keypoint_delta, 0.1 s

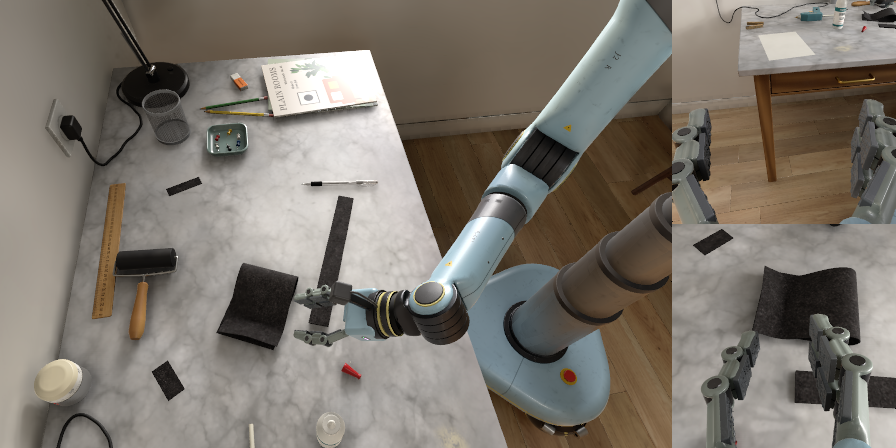R -29 650 236, -81 57 16, 11 -11 99, 42. L 691 588 -134, -98 20 -1, -1 4 100, 104. Camera 735, 3 84 54, 100 -4 0

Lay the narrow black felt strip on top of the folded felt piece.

R529511508502501494496496494 L500500500
